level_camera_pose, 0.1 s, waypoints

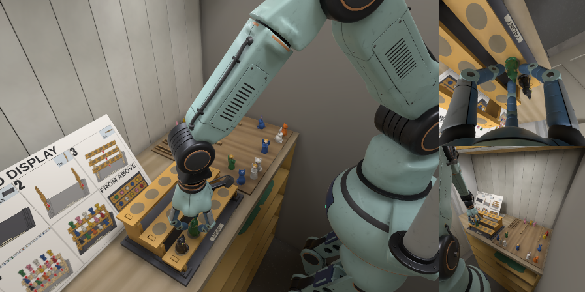R -66 542 377, -5 100 6, -9 5 -99, 30, tips 0 -23 146, 20 11 147, -20 11 147. Base. Camera 643, 0 62 78, 100 0 0
R483635344495600506491505401030t500500500i500500500m500500500 B500500500

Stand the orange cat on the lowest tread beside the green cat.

R486620347495600505491505401029m499500500
